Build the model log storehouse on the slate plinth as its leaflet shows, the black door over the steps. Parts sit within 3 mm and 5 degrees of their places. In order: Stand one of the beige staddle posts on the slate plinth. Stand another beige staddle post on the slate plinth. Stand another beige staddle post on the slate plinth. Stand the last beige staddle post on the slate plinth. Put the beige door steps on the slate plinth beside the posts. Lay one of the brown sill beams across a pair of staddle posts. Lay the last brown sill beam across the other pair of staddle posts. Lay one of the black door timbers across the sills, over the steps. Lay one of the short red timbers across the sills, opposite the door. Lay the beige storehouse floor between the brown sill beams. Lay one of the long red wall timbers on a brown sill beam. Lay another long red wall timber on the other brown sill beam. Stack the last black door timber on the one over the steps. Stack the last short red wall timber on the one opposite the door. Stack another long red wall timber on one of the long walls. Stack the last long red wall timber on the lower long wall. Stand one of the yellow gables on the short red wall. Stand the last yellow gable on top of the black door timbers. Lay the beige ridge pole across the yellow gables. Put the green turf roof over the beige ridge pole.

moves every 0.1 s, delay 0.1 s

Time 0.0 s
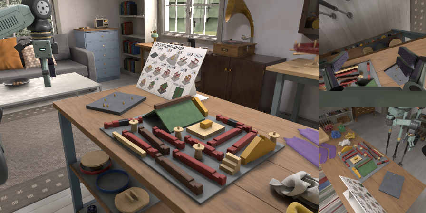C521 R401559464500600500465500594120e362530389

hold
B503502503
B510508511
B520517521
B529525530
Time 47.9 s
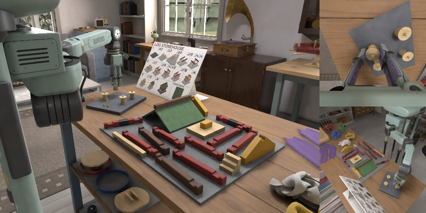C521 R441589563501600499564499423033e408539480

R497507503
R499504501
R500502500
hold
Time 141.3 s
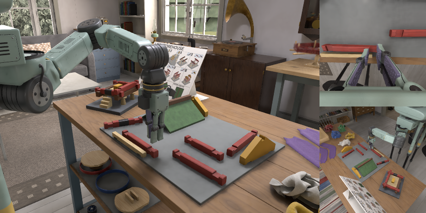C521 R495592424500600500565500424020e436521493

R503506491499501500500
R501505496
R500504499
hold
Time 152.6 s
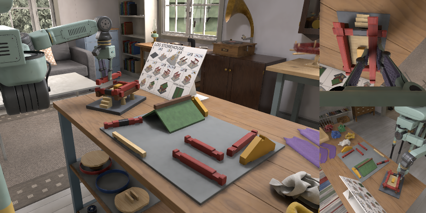C521 R434576549501600499409501542019e365533492

R497507508
R499506503
R500504501
hold
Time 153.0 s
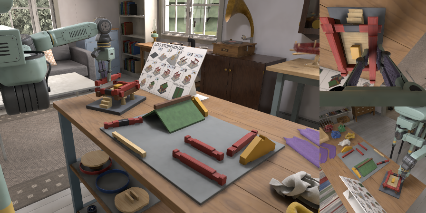C521 R433579552500600500410500544019e366535493

hold
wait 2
R501505499500501499500
R502510498
R501511498
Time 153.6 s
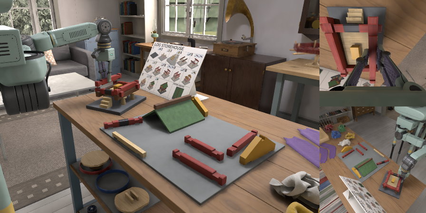C521 R433580552500600500411500545019e366536493

R500510499
R499507500
R499505501
R500505501
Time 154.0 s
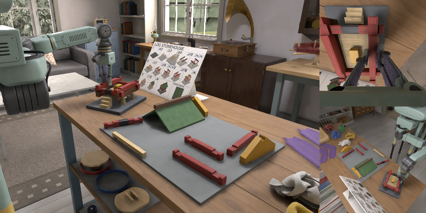C521 R433584551501600500411501545019e365538493

hold
hold
R500499500
R500494500
R499490500
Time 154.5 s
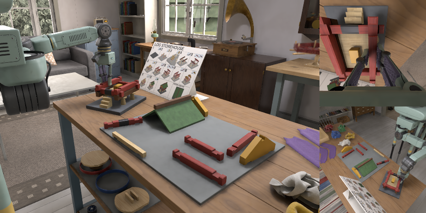C521 R434583551501600500411501545019e365538493

R499488500
R500492500
R501495500
R500497500
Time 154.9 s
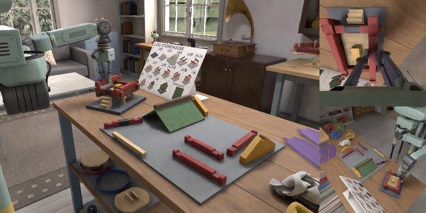C521 R433580551501600500411500545019e366535493

R500498500
hold
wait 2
R499505501
R499511501500500501500
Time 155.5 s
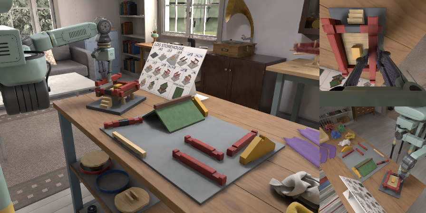C521 R433579551501600500411500545019e366535493

R499512501
R500511500
R499508500
R499506500
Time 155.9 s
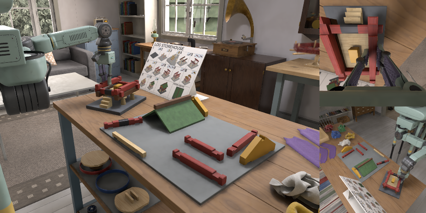C521 R433584552500600500411500545019e366537493

R500504500
hold
hold
R500501500499500500515
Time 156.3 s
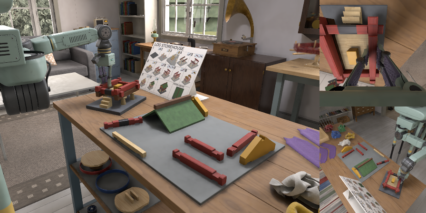C521 R433585552500600500411500545019e365538493

R500500500499500500511
hold
hold
hold
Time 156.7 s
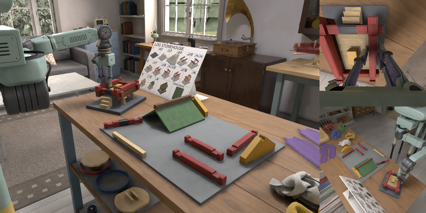C521 R433585552500600500411500545030e365538493

hold
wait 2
R500491500
R501482498500498500504
R504478490500491500500
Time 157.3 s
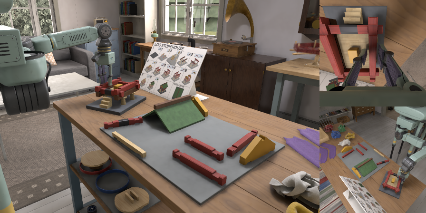C521 R433583552500600500411500545030e366537493

R508478482500482500500
R511487474500475500500
R513496468500470500500
R514500466500468500500
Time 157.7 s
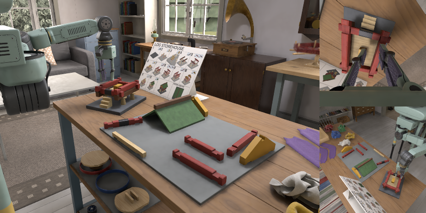C521 R437576542500600500401500516034e365532492

R514500466500467500500
R514500465499467500500
R514500466499468499500
R514500467499467499500
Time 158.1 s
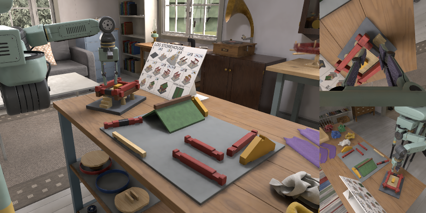C521 R443576527500600500406500467034e362528489

R514501466499467500500
R514503465499467500500
R514506465500467500500e503492499
R514510467500468500500e504501503
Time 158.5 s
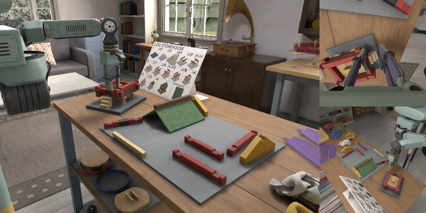C521 R449577512499600500434500425034e363522487

R515514466499467499500e505503504
R514517466499467499500e506509507
R514517466500468500500e509506508
R514517467500468500500e512499506
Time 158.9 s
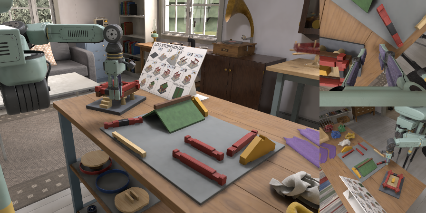C521 R456583497500600500478500402034e365523489

R513517468499469500500e513507509
R511515471499472500500e512508509
R510513477500477499500
R507511483500483499500
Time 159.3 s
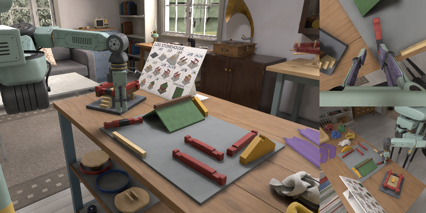C521 R461590484500600500522500402034e371525492

R505510488499489500500
R503509493499494500500
R501507497
R500504500500499500500
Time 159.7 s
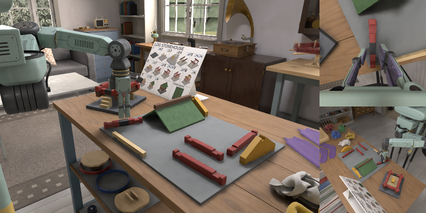C521 R463594479500600500536500407034e374523494

hold
hold
R500500500
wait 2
R499508500
R499515500
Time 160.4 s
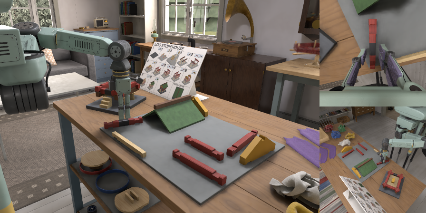C521 R463595479500600500537500407034e375524494

R500516500
R500514500
R499510500
R500506500
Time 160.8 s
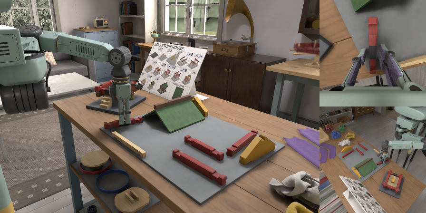C521 R463602479500600500537500407034e375526495

R500503500
R500502500
hold
hold
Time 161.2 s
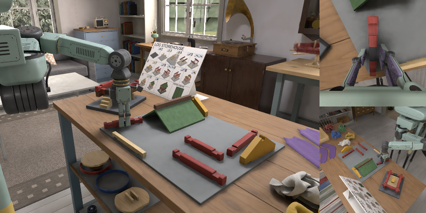C521 R463603479500600500537500407034e375527495

R500500500500500500475
hold
hold
hold
